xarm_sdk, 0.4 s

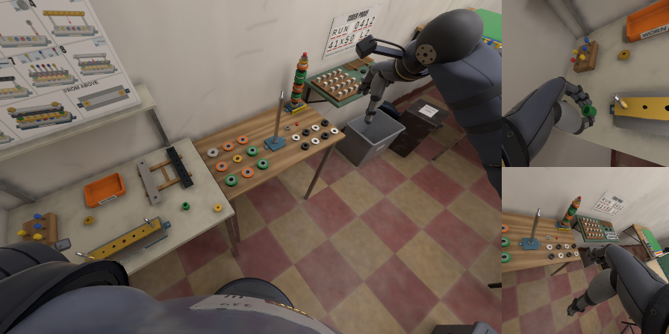R 599 -197 1188, 0 0 -100, 100 0 0, 96, tips 15 -12 123, 21 106 124, 4 106 125, -13 107 122, -28 104 102. L 100 556 877, 0 0 -100, -25 -97 0, 18, tips 15 -30 124, 24 -62 125, 6 -63 125, -10 -40 60, -21 -40 54. Base. Camera 121 13 1520, 57 10 -82, 18 -98 0
right.set_servo_cartesian([599.2, -197.3, 1188.2, -180.0, 0.0, 90.0])
right.set_gripper_position(850)
right.move_thumb(15.0, -12.0, 123.1)
right.move_index(21.1, 105.7, 124.2)
right.move_middle(4.0, 106.3, 125.3)
right.move_ring(-12.5, 106.7, 121.6)
right.move_little(-28.1, 104.4, 102.2)
left.set_servo_cartesian([99.7, 555.7, 876.9, -179.9, -0.2, -14.8])
left.set_gripper_position(160)
left.move_thumb(15.1, -29.8, 124.1)
left.move_index(23.6, -62.3, 125.1)
left.move_middle(5.9, -63.5, 124.7)
left.move_ring(-9.7, -40.3, 59.9)
left.move_little(-21.2, -40.4, 54.2)
base.move(0.0, 0.0, 0.0)

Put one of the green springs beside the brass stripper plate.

right.set_servo_cartesian([599.6, -197.1, 1188.0, -180.0, 0.0, 90.0])
left.set_servo_cartesian([143.4, 534.6, 943.6, -180.0, 0.1, -7.9])
left.set_gripper_position(25)
left.move_thumb(16.1, -39.9, 121.1)
left.move_index(22.6, -56.2, 123.2)
left.move_middle(6.3, -59.4, 122.9)
left.move_ring(-9.7, -41.3, 56.9)
left.move_little(-21.2, -42.0, 50.8)
base.move(-0.1, 0.0, 0.0)
